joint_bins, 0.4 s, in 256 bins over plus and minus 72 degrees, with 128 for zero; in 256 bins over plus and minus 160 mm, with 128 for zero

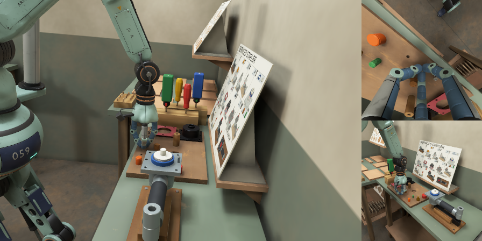R joints -26 34 114 -8 26 -83, 381 198 35, 0 -1 -100, -45 89 -1, 1, tips 0 -8 146, 8 5 146, -8 4 146. Torso joints 279. Base. Camera 747 -571 466, -28 89 -37, 94 33 8

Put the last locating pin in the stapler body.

133 118 128 133 139 114 0 128 128 128 128 128 128 128 128 128 128 128 128 128
